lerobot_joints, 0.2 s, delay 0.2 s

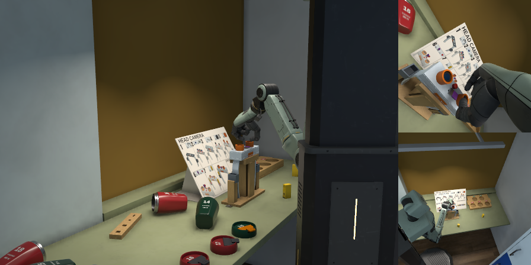R joints -28 5 130 1 -91 -41, 513 224 1030, 38 -22 -90, 49 87 -1, 13, tips 23 34 129, 23 79 131, 8 52 89, -13 48 80. Torso joints 720. Base. Camera -1144 350 1327, 99 5 -16, 5 -100 -1
{"j1.pos": -27.9, "j2.pos": 4.7, "j3.pos": 130.1, "j4.pos": 1.5, "j5.pos": -91.0, "j6.pos": -41.1, "grip.pos": 11, "thumb_x.pos": 22.5, "thumb_y.pos": 34.0, "thumb_z.pos": 128.6, "index_x.pos": 23.3, "index_y.pos": 78.9, "index_z.pos": 130.8, "middle_x.pos": 8.1, "middle_y.pos": 52.3, "middle_z.pos": 89.5, "ring_x.pos": -13.2, "ring_y.pos": 48.3, "ring_z.pos": 79.7, "t1.pos": 719.8, "forward.pos": 0.0, "left.pos": 0.0, "turn_left.pos": 0.0}

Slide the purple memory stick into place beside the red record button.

{"j1.pos": -21.7, "j2.pos": 8.3, "j3.pos": 126.8, "j4.pos": 14.0, "j5.pos": -97.7, "j6.pos": -40.3, "grip.pos": 11, "thumb_x.pos": 22.5, "thumb_y.pos": 34.2, "thumb_z.pos": 128.7, "index_x.pos": 23.5, "index_y.pos": 78.9, "index_z.pos": 130.8, "middle_x.pos": 8.1, "middle_y.pos": 52.6, "middle_z.pos": 89.6, "ring_x.pos": -13.3, "ring_y.pos": 48.3, "ring_z.pos": 79.8, "t1.pos": 719.8, "forward.pos": 0.0, "left.pos": 0.0, "turn_left.pos": 0.0}
